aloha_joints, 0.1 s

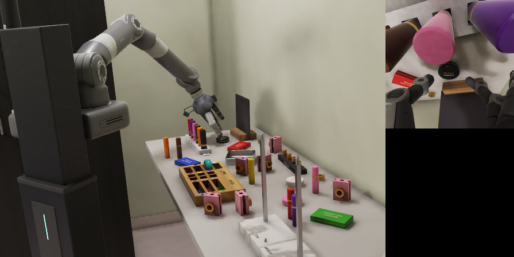R joints -24 68 -25 70 -11 40 -28, 800 15 59, 26 -35 -90, 82 57 2, 70, tips 0 -48 176, 30 125 157, 0 46 178, -30 125 157. Torso joints 825. Base. Camera -909 -1161 593, 77 59 -24, 59 -80 -8
[-0.416, 1.191, -0.442, 1.214, -0.196, 0.694, -0.493, 0.46, 0.000, -0.048, 0.176, 0.030, 0.125, 0.157, 0.000, 0.046, 0.178, -0.030, 0.125, 0.157, 0.825, 0.000, 0.000, 0.000]

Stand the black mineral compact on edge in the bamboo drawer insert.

[-0.422, 1.213, -0.449, 1.206, -0.197, 0.678, -0.476, 0.46, 0.000, -0.048, 0.176, 0.030, 0.125, 0.157, 0.000, 0.046, 0.178, -0.030, 0.125, 0.157, 0.825, 0.000, 0.000, 0.000]
